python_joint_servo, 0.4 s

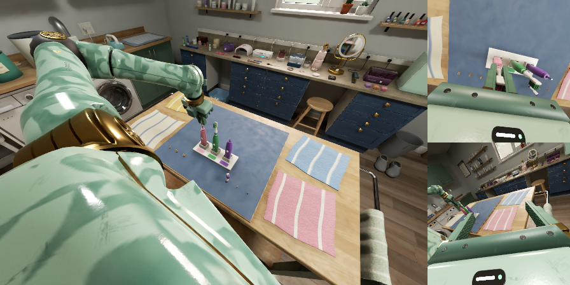R joints -35 26 40 126 -76 69 -82, 312 -328 247, 70 71 -4, 69 -69 -23, 110. L joints 18 99 -30 123 98 -75 -109, 361 457 198, 23 7 -97, 28 -96 -1, 12. Torso joints 427. Base. Camera 89 60 601, 43 50 -75, 76 -65 0
right.servo_j([-0.617, 0.461, 0.691, 2.191, -1.326, 1.207, -1.423])
right.gripper.move(0.110)
left.servo_j([0.319, 1.720, -0.522, 2.144, 1.719, -1.313, -1.900])
left.gripper.move(0.012)
torso.move(0.427)
base.move(0.000, 0.000, 0.000)

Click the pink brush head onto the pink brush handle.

right.servo_j([-0.617, 0.462, 0.691, 2.192, -1.326, 1.206, -1.421])
left.servo_j([0.301, 1.688, -0.539, 2.132, 1.666, -1.296, -1.895])
left.gripper.move(0.000)
